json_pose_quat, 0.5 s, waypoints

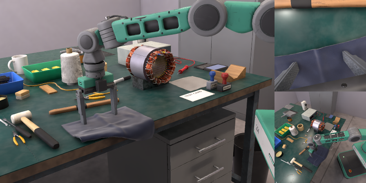R 684 -136 776, 0 0 -100, -71 -70 0, 109. Camera 382 785 1194, 17 -93 -33, -99 -16 -5
{"arm": {"position": [0.684, -0.136, 0.776], "rotation": [0.000, -0.923, 0.385, 0.002], "gripper": 0.109}}

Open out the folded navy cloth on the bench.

{"arm": {"position": [0.703, -0.148, 0.772]}}
